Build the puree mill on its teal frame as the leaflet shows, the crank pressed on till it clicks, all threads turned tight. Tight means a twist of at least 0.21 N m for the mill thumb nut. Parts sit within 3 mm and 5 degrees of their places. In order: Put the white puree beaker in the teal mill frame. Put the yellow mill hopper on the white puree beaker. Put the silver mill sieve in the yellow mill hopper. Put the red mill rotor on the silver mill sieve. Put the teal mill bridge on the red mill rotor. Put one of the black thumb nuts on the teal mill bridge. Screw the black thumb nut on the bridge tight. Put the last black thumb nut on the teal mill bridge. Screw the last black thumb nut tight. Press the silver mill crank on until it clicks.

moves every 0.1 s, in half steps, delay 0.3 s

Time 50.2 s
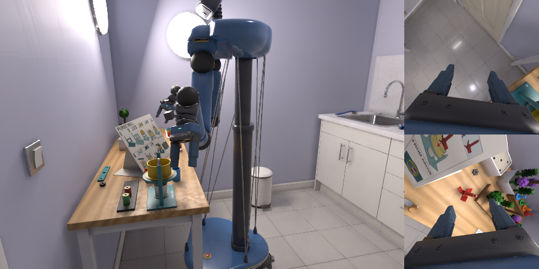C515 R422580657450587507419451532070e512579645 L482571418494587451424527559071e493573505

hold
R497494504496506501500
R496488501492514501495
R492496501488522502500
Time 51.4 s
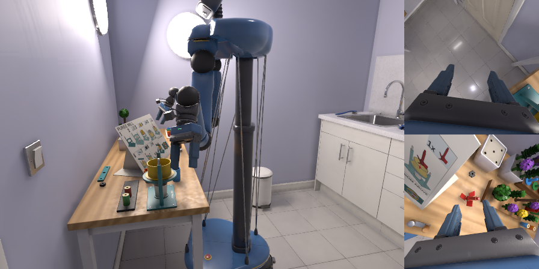C515 R417584658450587506438460568046e511579644 L482570417494587451424527559071e493573504

R480516513481530503500
R480510515480530501500
R480506515480528501500
R480506515479528503500
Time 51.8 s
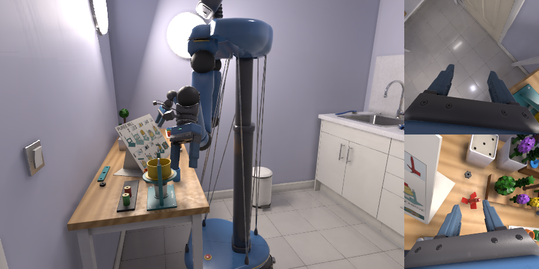C515 R413589660450587506458470585046e509579645 L482571417494587451424527559071e493573504

R480506515479528503500
R479508517480528501500
R480510515480528501500
R484516514482522501500
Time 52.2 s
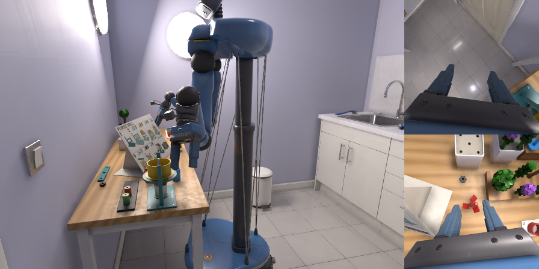C515 R408591664450587503481486597046e505579646 L482570417494587451424527559071e493573504

R488522510488516500500
R493514505
R498504502498502502500
hold
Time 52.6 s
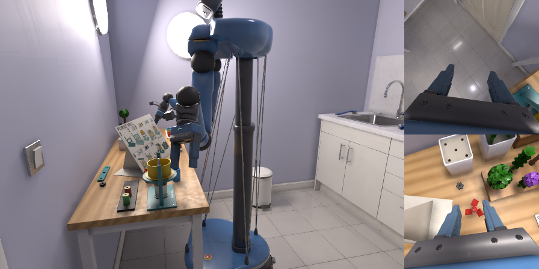C515 R404595667450587500498500600046e502579647 L482570417494587451424527559071e493573504

R502500500500500500500
hold
hold
R500498498
